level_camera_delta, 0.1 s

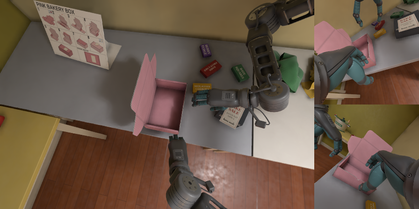R 140 570 177, -34 94 8, -92 -35 19, 68, tips 15 6 125, 21 89 126, 4 88 126, -12 89 122. L 36 634 9, -2 100 2, 5 3 -100, 49, tips 15 -15 124, 21 -79 125, 4 -79 125, -13 -79 122. Base. Camera 1545, -8 95 31, 100 9 0

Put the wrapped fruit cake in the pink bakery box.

R516512545500515492513t500493500i500506500m500506500r500506500 L499493495506485503501t500500500i500500500m500500500 B500500500
